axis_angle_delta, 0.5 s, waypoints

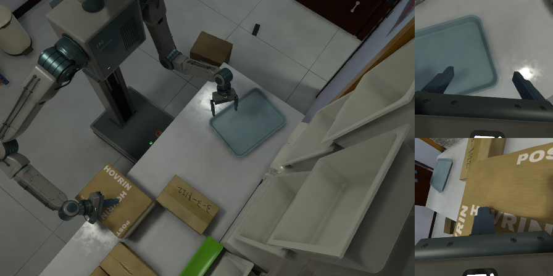R 449 -494 179, 44 67 -60, 29 -74 -61, 0. L 584 186 197, 35 -26 -90, -60 -80 0, 110. Camera 834 -462 1614, -15 31 -94, 80 59 7

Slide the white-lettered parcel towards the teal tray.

right position: -2.5 0.3 -1.0; rotation: -0.30 0.91 -0.29 0.5; gripper: 0.0
left position: 0.2 -0.1 -0.2; rotation: -0.04 1.00 -0.08 0.1
